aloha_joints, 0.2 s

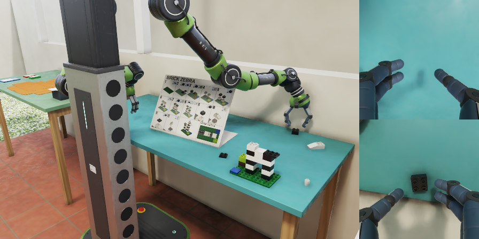R joints 22 36 53 -33 -65 -121, 649 -510 55, 0 0 -100, -29 96 0, 50, tips 0 -34 145, 12 33 146, -12 33 146. L joints -8 -36 134 -41 -104 -86, 231 270 72, 0 0 -100, -6 100 0, 50, tips 0 34 145, 12 -33 146, -12 -33 146. Torso joints 627. Base. Camera -692 -1000 581, 68 65 -35, 68 -73 -2
[-0.144, -0.628, 2.345, -0.707, -1.810, -1.508, 0.39, 0.000, 0.034, 0.145, 0.012, -0.033, 0.146, -0.012, -0.033, 0.146, 0.385, 0.622, 0.921, -0.582, -1.130, -2.113, 0.40, 0.000, -0.034, 0.145, 0.012, 0.033, 0.146, -0.012, 0.033, 0.146, 0.627, 0.000, 0.000, 0.000]

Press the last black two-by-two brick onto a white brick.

[-0.143, -0.628, 2.344, -0.707, -1.809, -1.509, 0.39, 0.000, 0.034, 0.145, 0.012, -0.033, 0.147, -0.012, -0.033, 0.147, 0.385, 0.619, 0.922, -0.581, -1.126, -2.111, 0.40, 0.000, -0.035, 0.145, 0.012, 0.033, 0.146, -0.012, 0.033, 0.146, 0.627, 0.000, 0.000, 0.000]
